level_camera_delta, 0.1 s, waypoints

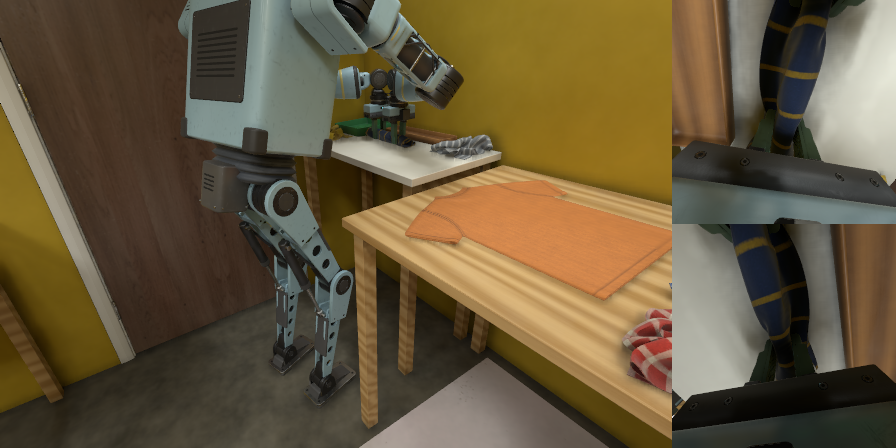R 211 309 1294, -1 100 0, 88 0 47, 22. L 153 312 1404, 0 100 0, -89 0 -46, 25. Base. Camera 1127, -3 44 90, 100 6 0

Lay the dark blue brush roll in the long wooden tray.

R500500500500500500499 L499499500500499500496 B500500500
